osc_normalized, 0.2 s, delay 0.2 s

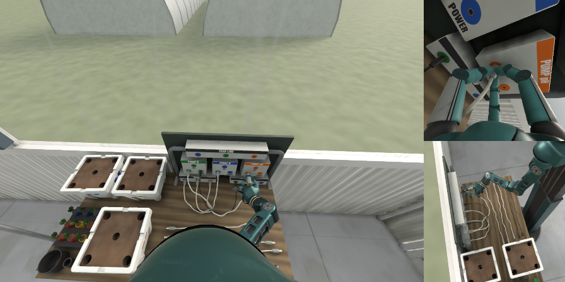R 491 -250 944, 96 -18 -22, 0 -78 62, 7, tips 0 -13 151, 8 5 151, -11 7 151. Base. Camera 98 -7 1695, 67 -7 -74, -10 -100 0

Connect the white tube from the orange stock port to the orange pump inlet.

[-0.045, 0.009, -0.007, 0.000, 0.000, 0.000, 0.33, 0.000, 0.000, 0.000, 0.000, 0.000, 0.000, 0.000, 0.000, 0.000, 0.002, 0.000, 0.001]
